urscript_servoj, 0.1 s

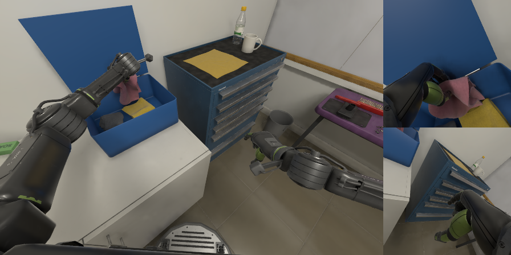R joints 43 71 -64 143 17 -65 72, 401 -198 125, 27 8 -96, 94 16 28, 54, tips 15 -1 125, 15 94 125, 7 43 74, -10 41 66, -21 39 60. L joints 76 27 -66 52 13 -73 75, 738 368 201, 29 26 -92, -63 -68 -39, 9, tips 10 -37 123, 22 -59 125, 4 -62 125, -13 -58 122, -28 -58 109. Torso joints 397. Base. Head 3 49. Camera 101 3 583, 66 3 -75, 5 -100 0
servoj([0.7426, 1.2333, -1.1185, 2.5042, 0.2925, -1.1264, 1.2510]) # right
rq_move(111) # right
set_thumb([0.015, -0.001, 0.125]) # right
set_index([0.015, 0.094, 0.125]) # right
set_middle([0.007, 0.043, 0.074]) # right
set_ring([-0.010, 0.041, 0.066]) # right
set_little([-0.021, 0.039, 0.060]) # right
servoj([1.3347, 0.4718, -1.1468, 0.9118, 0.2331, -1.2826, 1.3018]) # left
rq_move(232) # left
set_thumb([0.010, -0.037, 0.123]) # left
set_index([0.022, -0.059, 0.125]) # left
set_middle([0.004, -0.062, 0.125]) # left
set_ring([-0.013, -0.058, 0.122]) # left
set_little([-0.028, -0.058, 0.109]) # left
set_torso([0.397])
set_base([0.000, 0.000, 0.0000])
set_head([0.0493, 0.8502])

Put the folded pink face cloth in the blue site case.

rq_move(110) # right
set_index([0.015, 0.093, 0.125]) # right
set_little([-0.020, 0.039, 0.059]) # right
servoj([1.3349, 0.4711, -1.1468, 0.9112, 0.2323, -1.2838, 1.3032]) # left
rq_move(255) # left
set_thumb([0.017, -0.050, 0.119]) # left
set_index([0.020, -0.052, 0.122]) # left
set_middle([0.004, -0.056, 0.123]) # left
set_ring([-0.012, -0.056, 0.122]) # left
set_base([0.000, 0.000, 0.0001])
set_head([0.0479, 0.8497])
